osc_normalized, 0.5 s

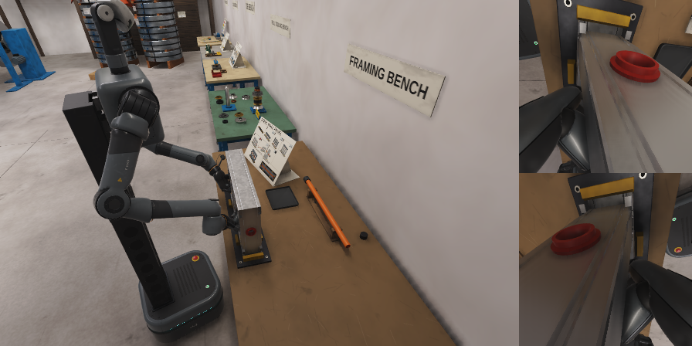R 361 -294 154, 88 48 5, 0 11 -99, 27, tips 17 16 108, 27 76 109, 6 44 72, -13 41 64. L 416 -104 154, 48 -88 6, 6 10 99, 27, tips 17 -16 108, 27 -77 109, 6 -43 70, -13 -41 63. Base. Camera 19 -1107 984, 38 73 -57, 88 -48 -3

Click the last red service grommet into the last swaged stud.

[0.000, 0.000, 0.000, 0.000, 0.000, 0.000, 1.00, 0.015, 0.146, -0.049, -0.008, -0.136, -0.063, 0.000, -0.001, -0.018, 0.001, -0.001, -0.018, 0.002, -0.001, 0.000, 0.000, 0.000, 0.000, 1.00, 0.018, -0.160, -0.057, -0.009, 0.152, -0.071, 0.000, 0.001, -0.023, 0.002, 0.001, -0.022, 0.000, 0.000, 0.000]
